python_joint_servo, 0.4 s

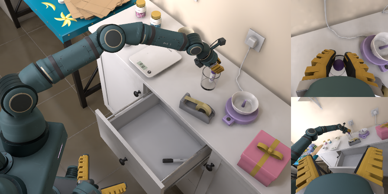R joints 5 10 -4 147 97 63 35, 405 -59 549, 41 91 -7, 85 -41 -32, 87. L joints 38 62 23 46 138 -27 1, 768 552 345, 65 17 -74, 26 -97 0, 20. Torso joints 101. Camera 538 -372 1310, -6 60 -80, 99 11 1
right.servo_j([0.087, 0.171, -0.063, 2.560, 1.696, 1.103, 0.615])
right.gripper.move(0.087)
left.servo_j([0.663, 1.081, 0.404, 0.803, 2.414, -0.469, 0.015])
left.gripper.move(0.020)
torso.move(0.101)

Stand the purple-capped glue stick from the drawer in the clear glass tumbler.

left.servo_j([0.665, 1.096, 0.401, 0.801, 2.407, -0.455, 0.019])
left.gripper.move(0.012)
